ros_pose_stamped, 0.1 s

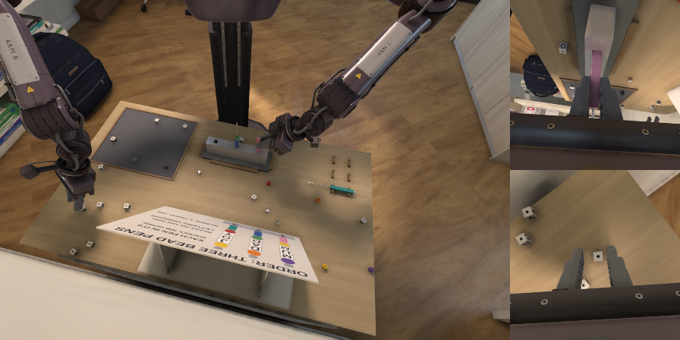R 509 -491 118, 31 -39 -87, -78 -62 0, 28. L 386 57 170, -27 -60 -75, 94 -34 -7, 11. Base. Camera 835 -52 786, -49 11 -86, 12 99 5
right_pose: {position: {x: 0.5090, y: -0.4906, z: 0.1178}, orientation: {x: 0.870, y: -0.419, z: 0.232, w: 0.113}}
right_gripper: {position: 0.0277}
left_pose: {position: {x: 0.3856, y: 0.0570, z: 0.1703}, orientation: {x: 0.759, y: 0.548, z: -0.305, w: 0.173}}
left_gripper: {position: 0.0109}
base: {forward: 0.0000, left: 0.0000, turn_left: 0.000}

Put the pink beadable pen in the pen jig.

left_pose: {position: {x: 0.3839, y: 0.0596, z: 0.1683}, orientation: {x: 0.758, y: 0.536, z: -0.311, w: 0.204}}
left_gripper: {position: 0.0000}
base: {forward: 0.0001, left: 0.0000, turn_left: 0.000}
